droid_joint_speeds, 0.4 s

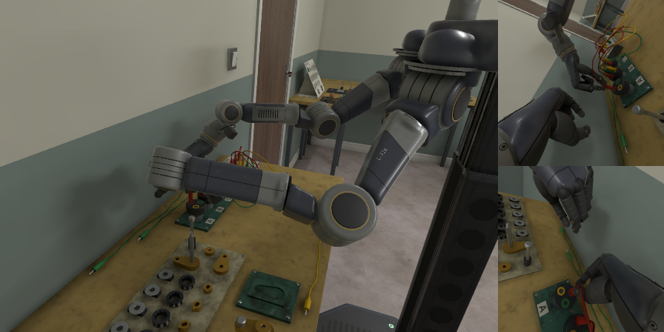R joints -28 63 -17 31 25 -55 -5, 609 202 901, -7 11 -99, 75 66 2, 0, tips 14 39 125, 16 56 127, 7 44 67, -10 42 60, -21 40 54. L joints 57 57 -56 57 104 -71 -107, 619 325 958, 57 -19 -80, -15 93 -32, 9, tips 15 -30 125, 16 -63 126, 7 -44 74, -10 -40 66, -21 -39 60. Torso joints 602. Base. Camera 212 916 1333, 28 -87 -40, -94 -33 6

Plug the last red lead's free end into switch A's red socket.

[0.00, -0.06, 0.01, -0.08, 0.02, 0.12, -0.06, 1.00, 0.000, 0.000, 0.000, 0.000, 0.000, 0.000, 0.000, 0.000, -0.003, 0.000, 0.001, -0.002, -0.001, 0.003, -0.006, -0.02, 0.01, 0.00, -0.03, 0.01, 0.00, -0.01, 0.91, 0.000, 0.000, 0.000, 0.000, 0.000, 0.000, 0.000, 0.000, 0.000, 0.000, 0.000, 0.000, 0.000, 0.000, 0.000, 0.000, 0.000, 0.000, 0.000]
